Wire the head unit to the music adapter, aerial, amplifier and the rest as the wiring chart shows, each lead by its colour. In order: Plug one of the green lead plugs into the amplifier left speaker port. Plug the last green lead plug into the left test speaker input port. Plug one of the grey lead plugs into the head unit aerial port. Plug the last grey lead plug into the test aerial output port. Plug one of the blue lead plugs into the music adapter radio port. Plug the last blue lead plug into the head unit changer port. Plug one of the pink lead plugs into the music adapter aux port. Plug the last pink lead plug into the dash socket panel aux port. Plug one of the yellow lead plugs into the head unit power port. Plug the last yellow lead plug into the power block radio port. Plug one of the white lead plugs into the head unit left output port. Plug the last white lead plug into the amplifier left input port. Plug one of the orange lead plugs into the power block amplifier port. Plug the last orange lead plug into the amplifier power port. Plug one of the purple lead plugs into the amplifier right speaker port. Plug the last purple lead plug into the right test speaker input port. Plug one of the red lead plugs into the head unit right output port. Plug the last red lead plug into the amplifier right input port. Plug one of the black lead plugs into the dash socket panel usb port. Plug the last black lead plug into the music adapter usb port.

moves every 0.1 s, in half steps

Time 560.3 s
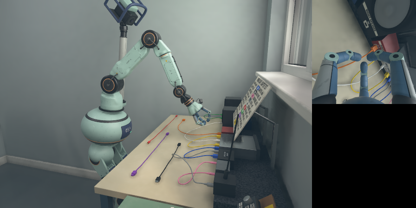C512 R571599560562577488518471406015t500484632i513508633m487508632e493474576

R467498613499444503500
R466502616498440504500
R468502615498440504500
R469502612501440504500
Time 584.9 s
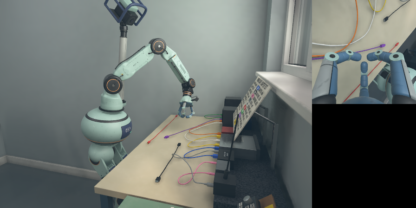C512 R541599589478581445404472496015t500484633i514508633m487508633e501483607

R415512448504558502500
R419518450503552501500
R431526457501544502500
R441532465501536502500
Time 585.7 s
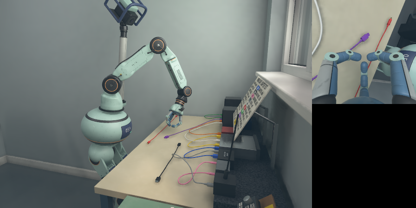C512 R518609576457582461411471536015t500484633i514508633m487508633e502482594

R500500500
hold
R498502497
R494512484
R492522469
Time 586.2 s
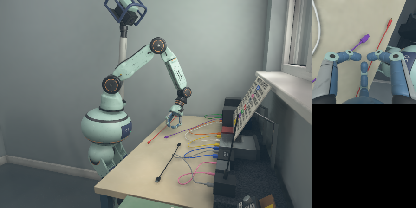C512 R517611574457582461411471536015t500484633i514508633m487508633e503483594

R490528463500502500500
R488530464
R491526468
R491522472499500498500
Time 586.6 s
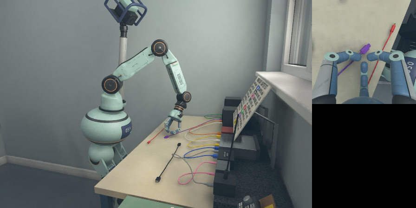C512 R515617566457582462412471537015t500484633i514508633m487508633e505486589

R491522482
R493522490
R498518497
R500512500t500505500i495497500m504497500
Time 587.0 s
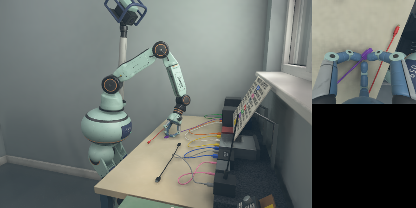C512 R514621564457582462412471537015t500484633i514508633m487508633e507489587

R500508500
R500504500t500505500i495497500m504497500
R500504500t500500499i499499499m500499500
R500506500t500503497i495497496m503497497
Ri494496495m505497496
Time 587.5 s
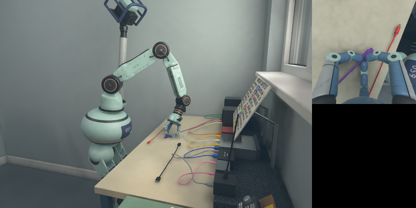C512 R514621564457582461412471537008t500488632i511506633m490507633e508490587

Ri494497497m504497497
Ri497498499
Ri498499500
R499502498m503496497
R499490498
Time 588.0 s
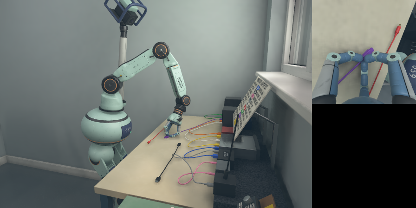C512 R514621564457582462412471537005t500489632i508505631m491507632e508490587

R500474500
R503456501500496500500t500503498i497498498m504497497
R506442501500492500500
R517434503498474501500t500502499i499499499m503498498
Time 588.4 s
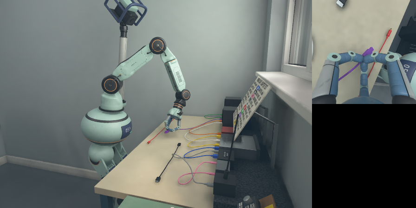C512 R515611564460582459410472532002t500490631i506503630m491505631e503483588

R529434507497456502500t500503499i499499500m504498498
R547450512496448501500i498499499m505497497
R563470511496446501500t500504498i497498499
R568486512496446501500m505496496
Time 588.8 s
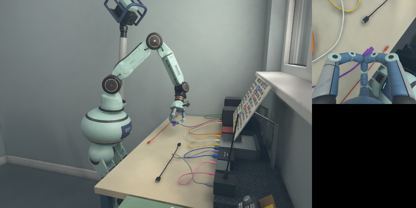C512 R525602566476581446404471500001t500490632i506503630m492506632e497476594

R568492512497446499500t500505497i496498498m506496496
R565496512496444498500i495498497m507495495
R562500510496444498500t500506496i495497496m508495494
R562502510498444497500t500507496i494497496m509494494
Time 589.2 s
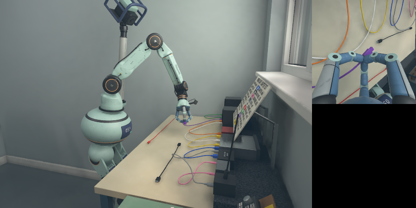C512 R542601568504579439415471457001t500490632i505503630m492506632e497476597

R562500510498446497500
R562500510498446497500
R562502510498444497500i494496496m509494493
R562504507499444496500
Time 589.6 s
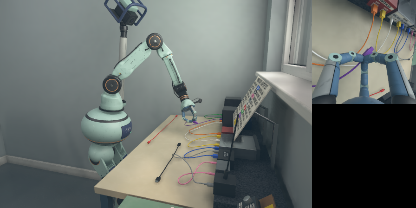C512 R557601571530578445439472426001t500491633i505503630m492506633e497476597

R564504506499444496500
R567508506499444496500
R567512506501446497500
R562518500501450497500
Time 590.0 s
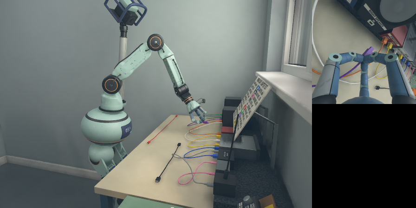C512 R572603573551577462473472408001t500491633i505503630m492506633e499478593

R558522493501456497500
R552526487502462496500
R547526483502470496500
R538524485502484499500
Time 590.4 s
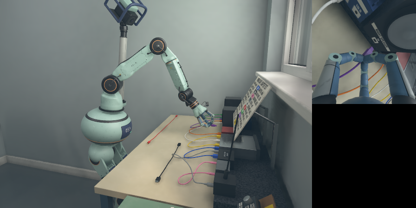C512 R583608571560576475495473404001t500491633i505503630m492506633e503484587

R528520488
R517512493t500506496i495497497m508494494
Rt500505497i496498498m507495495
hold
hold
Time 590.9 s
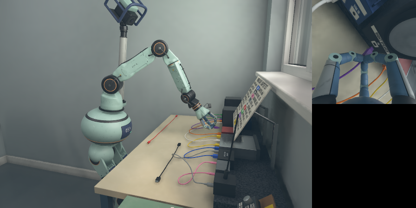C512 R587610570560576477497473404001t500491633i505503631m492506633e506487585

R502500499
R508500497
R511500498
R511498498498498501500
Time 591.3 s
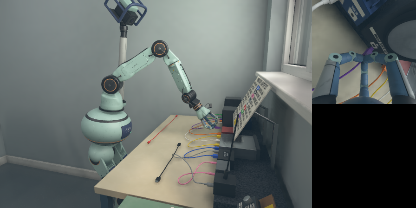C512 R588610570560576477498473404001t500491633i505503631m492506633e506488585

R511498498
R509500496
R508504494
R506506494
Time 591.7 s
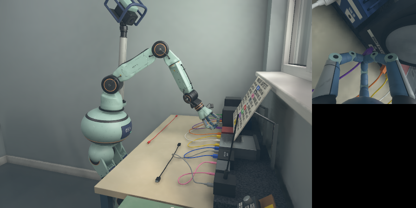C512 R590611569560577477498473404001t500491633i505503631m492506633e507489585

R502508496
R502506496
R501506494
R501504494
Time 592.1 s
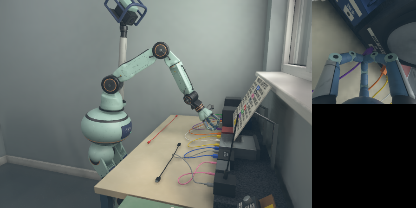C512 R591612568560577477498473404001t500491633i505503631m492506633e507490584

R502504496
R503504498
R507502496
R509500496t500506496i495497497
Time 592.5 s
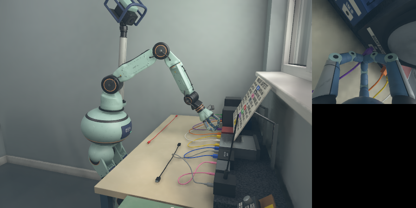C512 R591613567560577477498473404001t500490633i505503631m492506633e508491584

R512498497i495497496m508494493
R514496496t500508495i493496495m510494492
R516498494
R517500493
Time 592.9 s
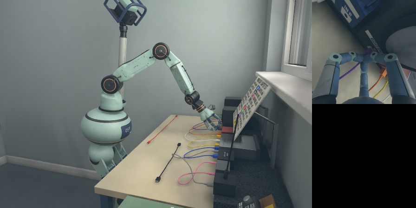C512 R592612567560577477499473404001t500490633i505503630m492505633e508491584

R521500491
R522502490
R521500491
R524502489
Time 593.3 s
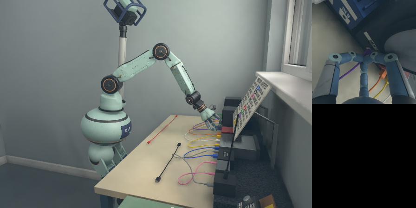C512 R594612567560577478499473404001t500490632i505503630m491505633e509492584

R503502498500500500500
hold
hold
hold
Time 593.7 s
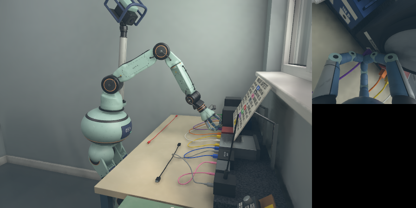C512 R593612567560577478499473404001t500490633i505503630m492505633e508492584

hold
hold
R511500495499502498500
R516500492i494496496
R511500495t500504497i497498498m506496495
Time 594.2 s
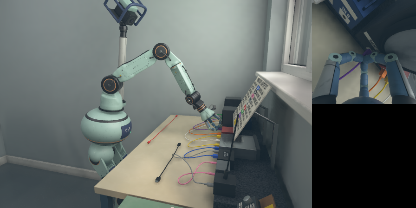C512 R593612567560577477498473404001t500490633i505503630m492505633e509492584

R503500498t500499499i504502501m500500498
R502500499t500495500i508505503m496502500
R500500500t500494500i509505502m495503500
R496500501t500494501i507504503m495503501
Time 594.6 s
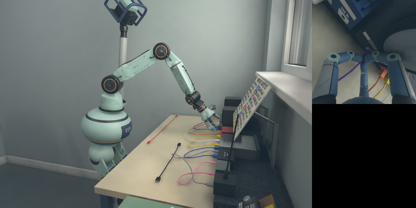C512 R594612567560576477498473404010t500486632i510506631m489507632e508492584

R494496502t500498500m498501500
R489486505i503502501
R481474508t500501500i501500500
R467460512498504501500i500500499
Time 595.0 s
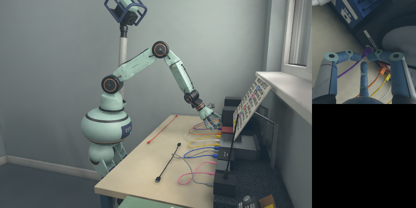C512 R592610567560576477498473404016t500484632i514508633m487508632e506488584

R452450515499510503500
R430454510501524502500i499500500
R410466502501538502500
R392482493501548504500
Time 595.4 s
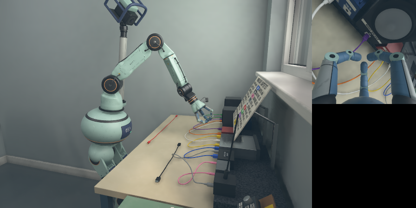C512 R576600569555577467482473405015t500485633i514508633m487508632e497477588

R380494486499554506500
R378500483501558504500
R379502480502560506500
R380502479502562506500
